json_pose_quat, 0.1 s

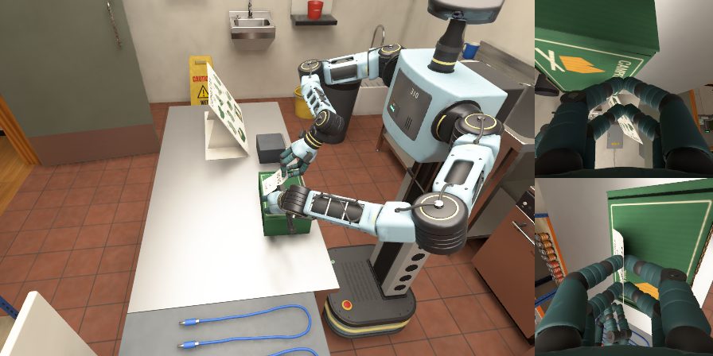R 464 -6 161, 55 -2 -84, -84 2 -55, 0, tips 19 -6 130, 19 5 130, -19 5 130, -19 -7 130. L 520 106 134, 16 -69 -71, 97 23 0, 0, tips 19 6 130, 19 -7 131, -19 -6 130, -19 7 130. Base. Camera 636 775 834, -10 -74 -66, -99 12 2
{"right": {"position": [0.464, -0.006, 0.161], "rotation": [0.199, -0.669, 0.686, -0.205], "gripper": 0.000, "thumb": [0.019, -0.006, 0.130], "index": [0.019, 0.005, 0.130], "middle": [-0.019, 0.005, 0.130], "ring": [-0.019, -0.007, 0.130]}, "left": {"position": [0.520, 0.106, 0.134], "rotation": [0.299, 0.571, 0.726, -0.238], "gripper": 0.000, "thumb": [0.019, 0.006, 0.130], "index": [0.019, -0.007, 0.131], "middle": [-0.019, -0.006, 0.130], "ring": [-0.019, 0.007, 0.130]}, "base": [0.000, 0.000, 0.000]}

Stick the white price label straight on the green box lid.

{"right": {"position": [0.442, -0.006, 0.132], "rotation": [0.223, -0.662, 0.679, -0.228], "thumb": [0.018, 0.002, 0.126], "index": [0.019, -0.005, 0.124], "middle": [-0.019, -0.009, 0.123], "ring": [-0.019, 0.007, 0.123]}, "left": {"position": [0.520, 0.100, 0.134], "rotation": [0.299, 0.572, 0.726, -0.238], "thumb": [0.019, 0.004, 0.130], "index": [0.019, -0.003, 0.129], "middle": [-0.019, -0.003, 0.129], "ring": [-0.019, 0.004, 0.129]}}
